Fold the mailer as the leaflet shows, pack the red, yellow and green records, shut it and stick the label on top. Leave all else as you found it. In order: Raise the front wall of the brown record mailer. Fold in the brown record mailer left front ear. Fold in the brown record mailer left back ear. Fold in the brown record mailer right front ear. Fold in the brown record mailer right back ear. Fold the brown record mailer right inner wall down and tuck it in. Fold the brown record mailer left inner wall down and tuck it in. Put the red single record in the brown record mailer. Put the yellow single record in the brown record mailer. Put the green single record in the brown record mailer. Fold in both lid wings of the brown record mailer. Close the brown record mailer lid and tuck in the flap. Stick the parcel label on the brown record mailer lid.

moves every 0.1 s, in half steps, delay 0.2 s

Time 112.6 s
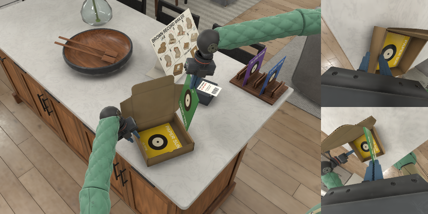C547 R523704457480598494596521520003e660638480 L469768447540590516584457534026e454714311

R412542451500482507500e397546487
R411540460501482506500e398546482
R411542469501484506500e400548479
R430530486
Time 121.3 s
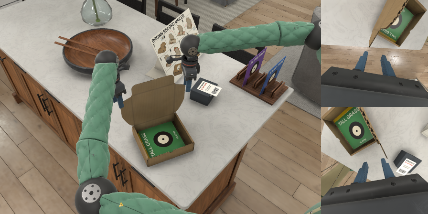C547 R527717485499600496478504597038e655651483 L454716457506600496555494417038e457682334

R473498521503486499500 L517496530502512504500
R484508511 L510504521
R495502504
hold
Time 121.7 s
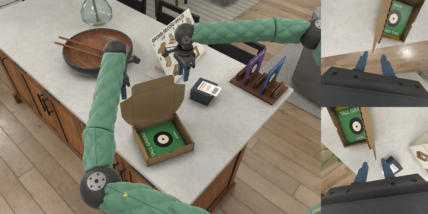C547 R522712491501600498458502591038e648652481 L458712464501600498540498408038e460680340

hold
L505494496
hold
L504498500
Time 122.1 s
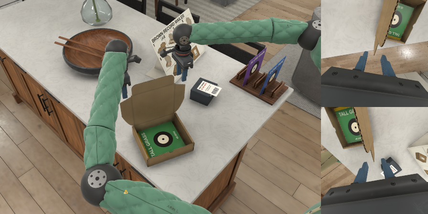C547 R522712491501600498458502591038e649651482 L458712464501600498540498408038e460680339

L505498503
hold
hold
hold
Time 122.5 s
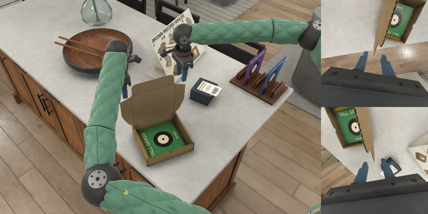C547 R521713492501600498458502591038e649652482 L458713465501600498540498408038e460680340

R504520493502504501500 L506520494502500501500
R504544490503510502500 L504544493503500502500
R504550493 L503550495
R502538497e481524500 L504538498e506520513
